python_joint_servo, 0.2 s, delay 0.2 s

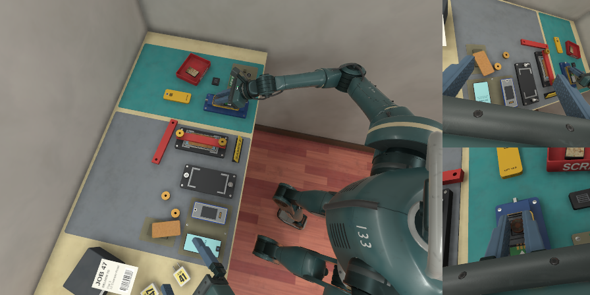R joints 48 56 -54 100 -137 47 33, 607 -274 54, 75 18 -63, 23 -97 -1, 19. L joints 41 62 2 131 81 -89 -133, 430 274 308, 73 -36 -58, -17 -92 36, 110. Torso joints 342. Base. Camera 393 187 841, 14 -33 -94, -90 -43 2
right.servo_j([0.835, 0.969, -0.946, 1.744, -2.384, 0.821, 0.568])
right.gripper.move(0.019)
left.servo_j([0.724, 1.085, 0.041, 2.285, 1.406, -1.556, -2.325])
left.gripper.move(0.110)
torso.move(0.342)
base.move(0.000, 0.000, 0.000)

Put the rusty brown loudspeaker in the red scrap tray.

right.servo_j([0.891, 0.968, -0.926, 1.741, -2.338, 0.882, 0.549])
right.gripper.move(0.000)
